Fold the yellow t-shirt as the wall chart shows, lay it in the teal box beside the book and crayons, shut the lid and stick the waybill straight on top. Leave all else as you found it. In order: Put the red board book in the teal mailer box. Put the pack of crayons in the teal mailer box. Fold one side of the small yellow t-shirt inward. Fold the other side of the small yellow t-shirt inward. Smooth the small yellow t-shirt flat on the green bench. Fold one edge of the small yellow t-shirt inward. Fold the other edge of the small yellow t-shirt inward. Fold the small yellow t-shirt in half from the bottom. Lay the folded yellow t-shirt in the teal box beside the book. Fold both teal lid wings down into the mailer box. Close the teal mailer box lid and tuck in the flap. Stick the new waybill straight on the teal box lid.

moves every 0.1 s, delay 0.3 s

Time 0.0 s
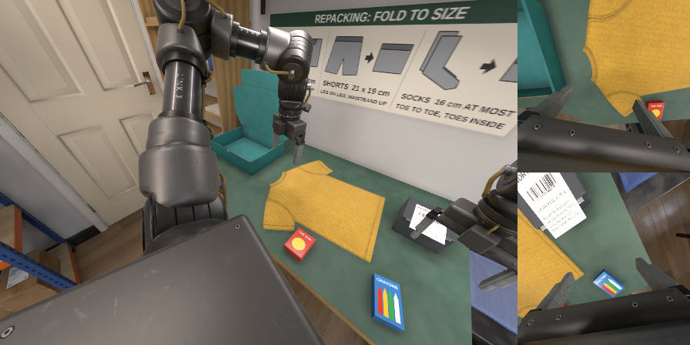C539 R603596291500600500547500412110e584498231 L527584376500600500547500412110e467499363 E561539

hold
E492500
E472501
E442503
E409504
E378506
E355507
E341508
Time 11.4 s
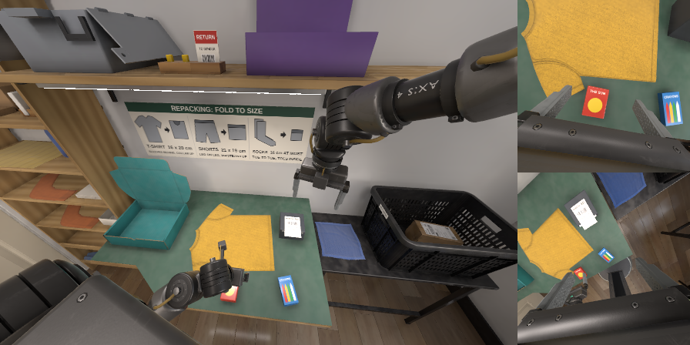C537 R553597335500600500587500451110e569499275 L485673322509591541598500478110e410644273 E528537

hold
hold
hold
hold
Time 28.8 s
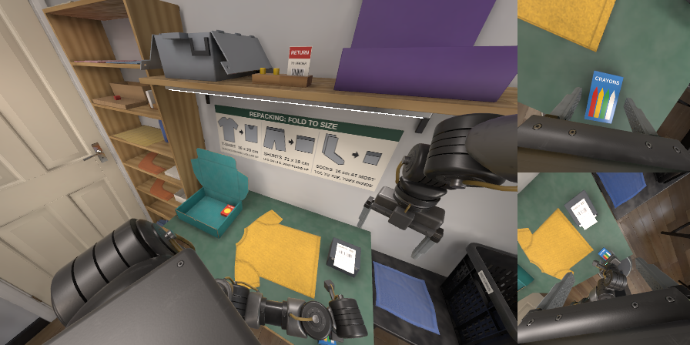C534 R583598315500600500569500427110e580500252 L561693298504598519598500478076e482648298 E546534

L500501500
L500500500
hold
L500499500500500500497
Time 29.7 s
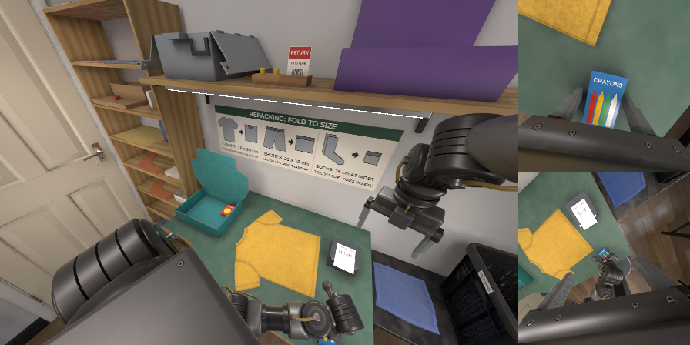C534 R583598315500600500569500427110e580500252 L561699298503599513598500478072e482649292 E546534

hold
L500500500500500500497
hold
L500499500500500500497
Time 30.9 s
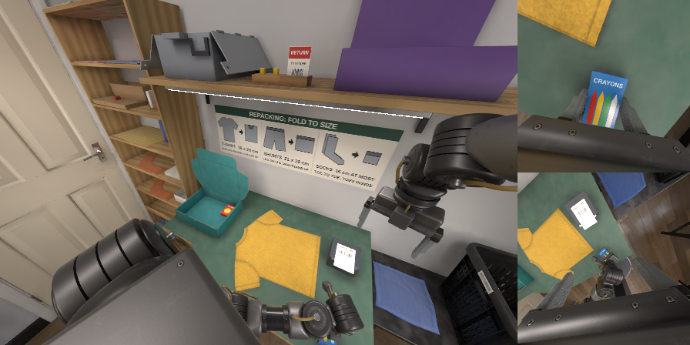C534 R583598315500600500569500427110e580500252 L561699298503599513598500478054e482649292 E546534

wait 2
L500488502504500499500
L500476503508501498500
L501469505510501498500
L500470505509501498500
L500474505508500498500
L498479505507501499500
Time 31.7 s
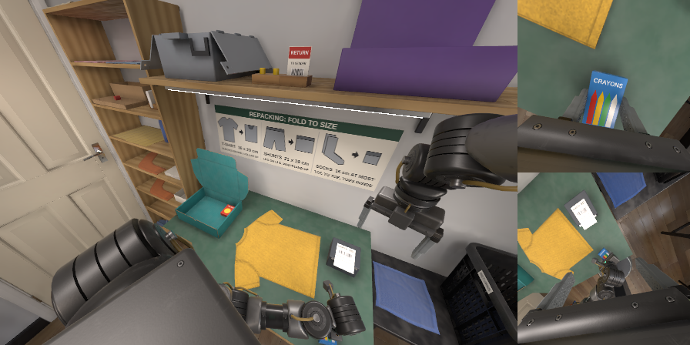C534 R583598315500600500569500427110e580500252 L561693299505598520597500478054e482648299 E546534

L497484506505501499500
L493487509504501499500
L488489513503502499500
L483489518503502499500
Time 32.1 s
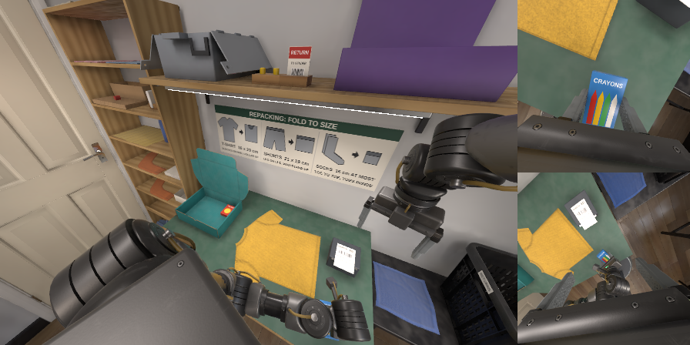C534 R583598315500600500569500427110e580500252 L561684300507595529597500477054e484646306 E546534

L477490523502502500500
L472491526502502500500
L468492529503503500500
L464492531503503499500
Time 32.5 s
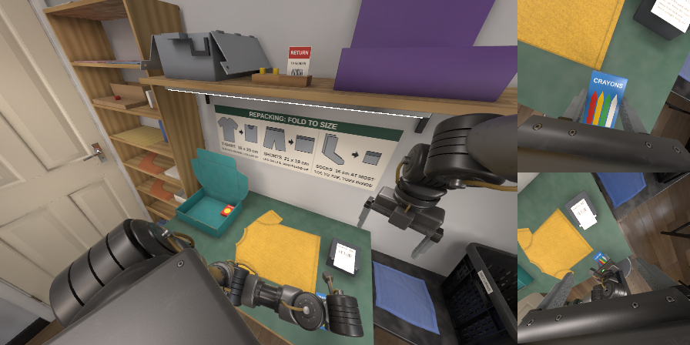C534 R583598315500600500569500427110e580500252 L556679306509594534597499474054e478644313 E546534

L461492534502503499500
L458493536502503499500
L456494538502503500500
L455494540502503500500
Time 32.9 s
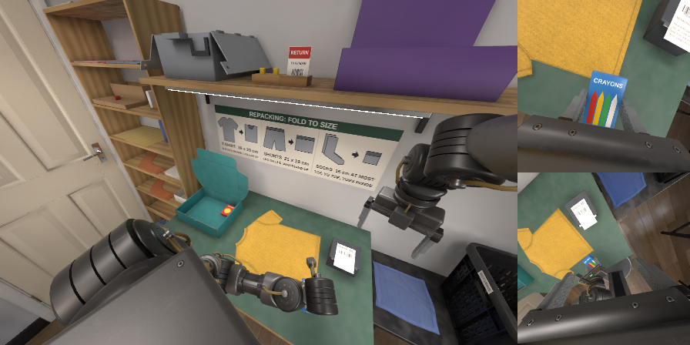C534 R583598315500600500569500427110e580500252 L545676316511593536596500471054e467644318 E546534

L455494540502503500500
L454495540502503500500
L455496540502504500500
L456496540502503499500
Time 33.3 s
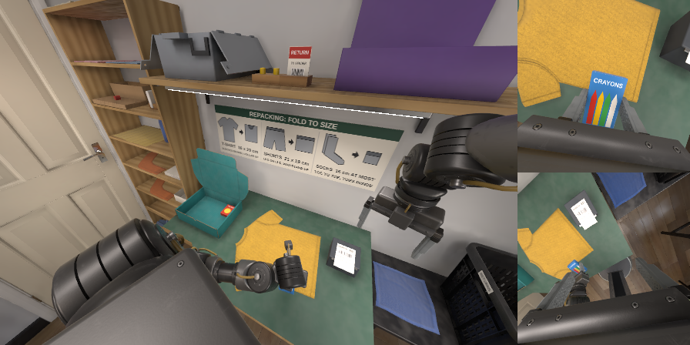C534 R583598315500600500569500427110e580500252 L529674330513592537594499467054e447642321 E546534

L457496539502503500500e482508463
L459497538501502500500e498513460
L462499536501502501500
L464500534
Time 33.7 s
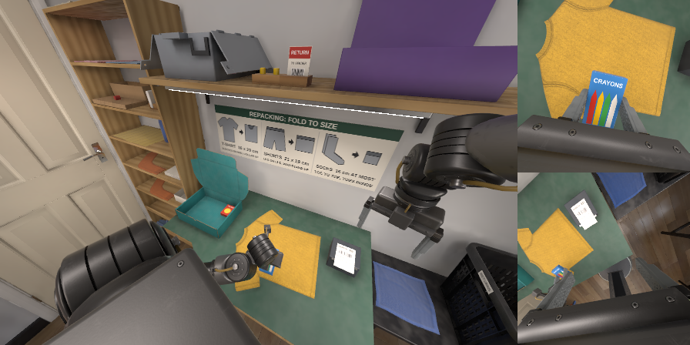C534 R583598315500600500569500427110e580500252 L512672346516591538593499462054e431642312 E546534

L465501532501501501500
L466501532500501501500
L466502532499501501500
L466501533499501501500
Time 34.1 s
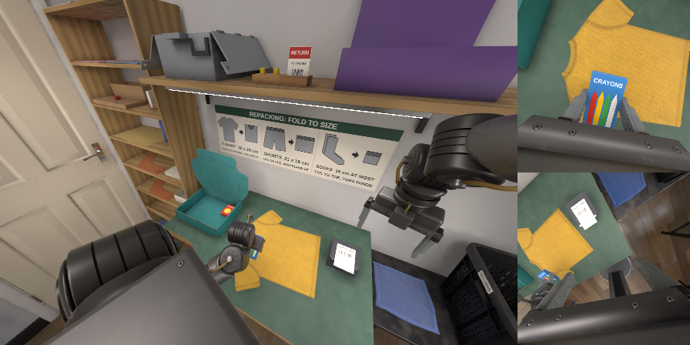C534 R583598315500600500569500427110e580500252 L497671360517591538591500459054e434647297 E546534

L465502534498501501500
L464502535498501501500
L464501535497501502500
L464501535497502502500
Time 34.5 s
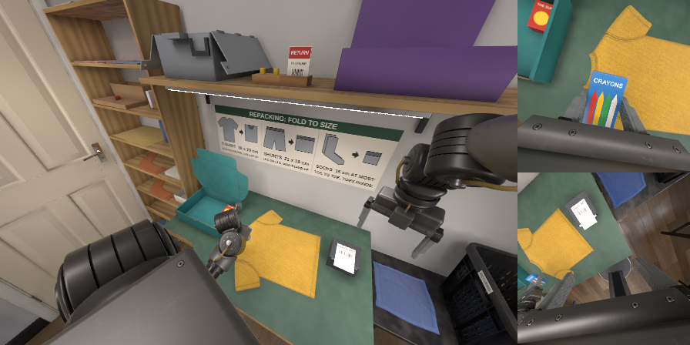C534 R583598315500600500569500427110e580500252 L484671373517591537591500458054e447651293 E546534

L466501534497502502500
L467501533497501501500
L469501531497501502500
L470500529496501502500
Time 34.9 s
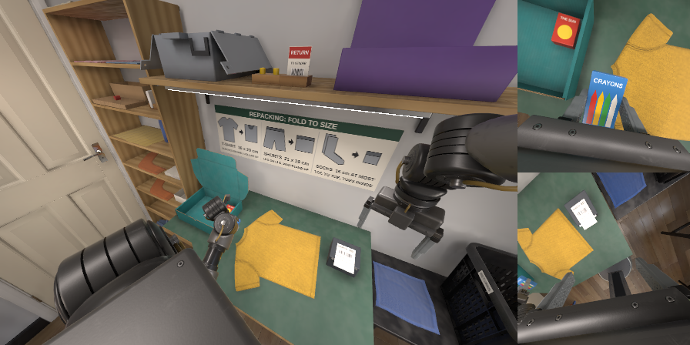C534 R583598315500600500569500427110e580500252 L468672388516593534590500455054e457649306 E546534

L473501526496501502500
L476501524496500502500
L480501521497500502500
L484500517497500502500
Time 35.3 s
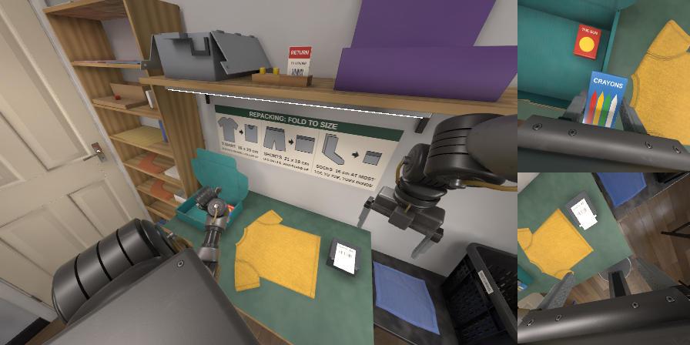C534 R583598315500600500569500427110e580500252 L457672399515594529589500454054e458645315 E546534

L489500513497501502500
L494502509496500502500
L498506506496500502500
L500511504496500502500
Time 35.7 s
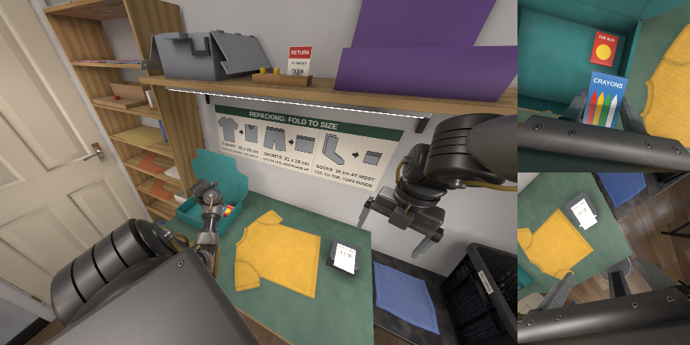C534 R583598315500600500569500427110e580500252 L449673407513596525589500454054e458640325 E546534

L501519502496500503500
L502524501496500503500
L502527500496500502500e512495507
L501525500497500501500
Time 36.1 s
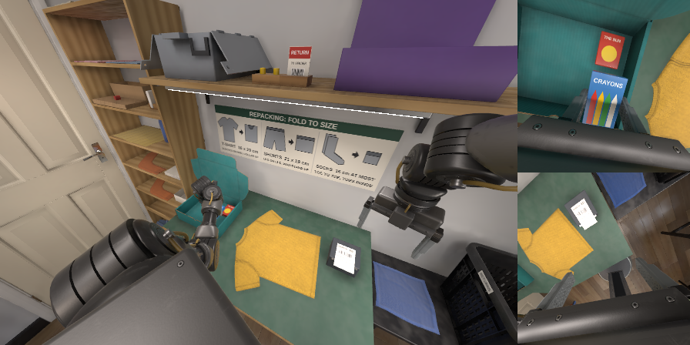C534 R583598315500600500569500427110e580500252 L448676410510598519588499453054e457637330 E546534

L500522500498500501500
L500519500
L500516500499500501500
L500515499
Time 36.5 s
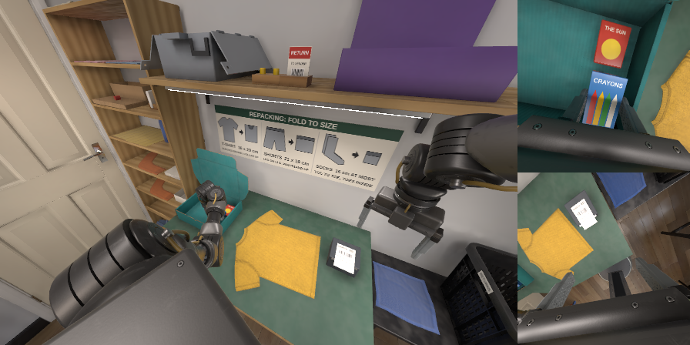C534 R583598315500600500569500427110e580500252 L448685411508599514588499453054e461636332 E546534

L500514499
L500514500
L500512500
L500511500
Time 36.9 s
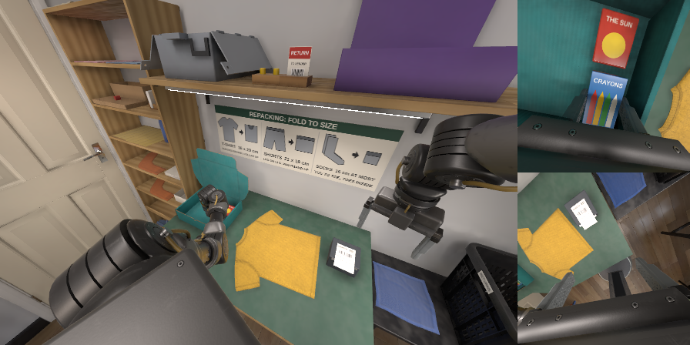C534 R583598315500600500569500427110e580500252 L448692411507599513588500453054e464635333 E546534

L500506499
hold
hold
hold
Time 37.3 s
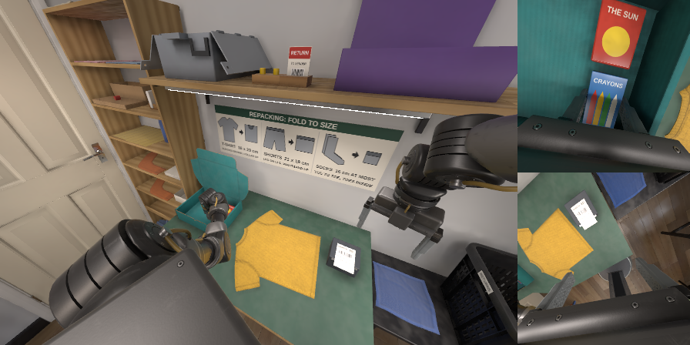C534 R583598315500600500569500427110e580500252 L448698411507599513588500453054e466635334 E546534

L500500500
L500500500500500500510
L499500501
L498500501
hold
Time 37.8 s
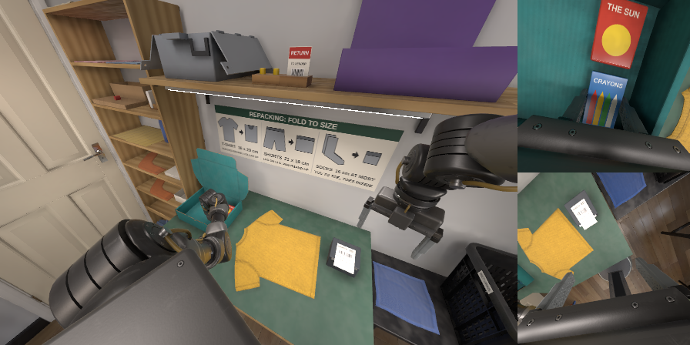C534 R583598315500600500569500427110e580500252 L448698411507599513588500453054e466635333 E546534

L498499500
L499499500
hold
hold
